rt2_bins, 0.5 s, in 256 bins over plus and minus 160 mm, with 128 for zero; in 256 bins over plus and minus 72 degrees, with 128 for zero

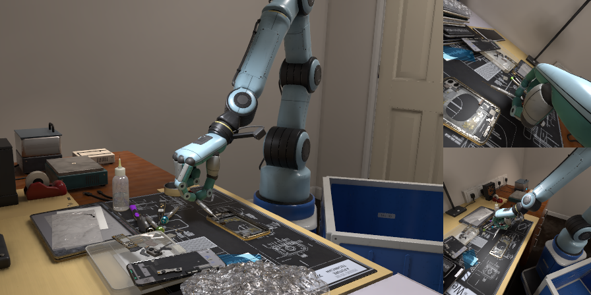R 429 447 43, 9 17 -98, 58 79 19, 0, tips 21 45 128, 22 65 130, 8 53 75, -12 51 66, -26 49 60. Camera 180 1314 361, 21 -96 -21, -98 -21 2

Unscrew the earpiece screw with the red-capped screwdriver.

0 128 120 111 127 148 112 255 128 128 128 128 128 128 128 128 128 128 128 128 128 128 128
